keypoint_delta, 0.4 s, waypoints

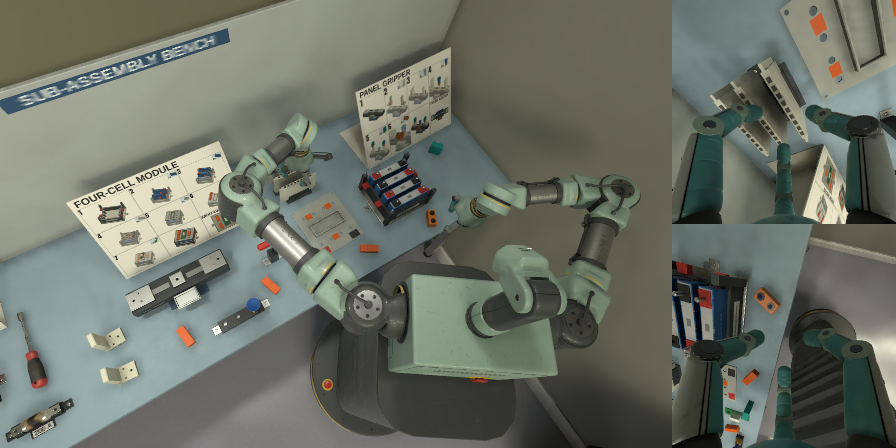R 479 1047 489, -4 98 19, 24 19 -95, 52, tips 0 -34 147, 29 17 146, -29 17 146. L -16 1088 648, -4 100 3, 53 5 -85, 56, tips 0 36 146, 31 -18 146, -31 -18 146. Base. Camera 1218, 9 91 40, 99 -10 0

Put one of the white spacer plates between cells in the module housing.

R500500500502501495499499504t500500500i500500499m500500500 L501501501499500502504501495t500498500i498501500m502501500
